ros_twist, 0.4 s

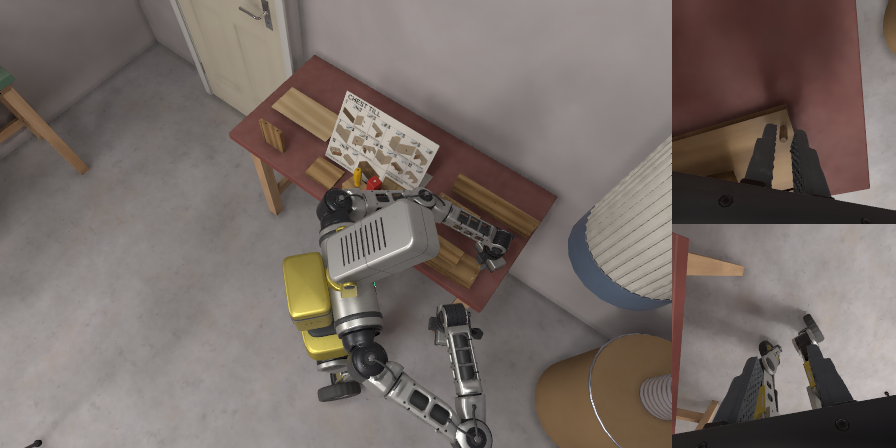R 301 -148 211, 0 0 -100, -33 -94 0, 45. L 565 89 48, 0 0 -100, 24 -97 0, 16. Base. Camera -37 -377 1580, 6 43 -90, 98 -18 -2

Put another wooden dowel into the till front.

right_twist: {linear: {x: 0.000, y: 0.000, z: 0.000}, angular: {x: 0.00, y: 0.00, z: 0.00}}
right_gripper: {position: 0.045}
left_twist: {linear: {x: 0.000, y: 0.000, z: 0.030}, angular: {x: 0.00, y: 0.00, z: 0.00}}
left_gripper: {position: 0.016}
cmd_vel: {linear: {x: 0.000, y: 0.000}, angular: {z: 0.000}}
